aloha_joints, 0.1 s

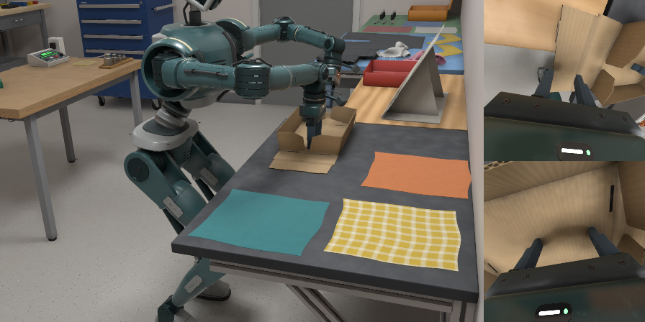R joints 93 23 -98 100 -89 82 -105, 430 -49 795, 0 0 -100, 4 -100 0, 90. L joints 96 74 -100 113 108 -71 36, 400 268 819, 1 -39 -92, 2 -92 39, 40. Torso joints 254. Base. Camera 809 -1572 1358, -35 86 -37, 93 36 -4
[1.669, 1.292, -1.748, 1.973, 1.886, -1.237, 0.628, 0.36, 1.622, 0.407, -1.716, 1.749, -1.547, 1.439, -1.840, 0.81, 0.254, 0.000, 0.000, 0.000]

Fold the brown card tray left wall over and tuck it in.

[1.627, 1.338, -1.730, 1.890, 2.005, -1.210, 0.462, 0.36, 1.613, 0.406, -1.723, 1.746, -1.553, 1.430, -1.842, 0.81, 0.254, 0.000, 0.000, 0.000]
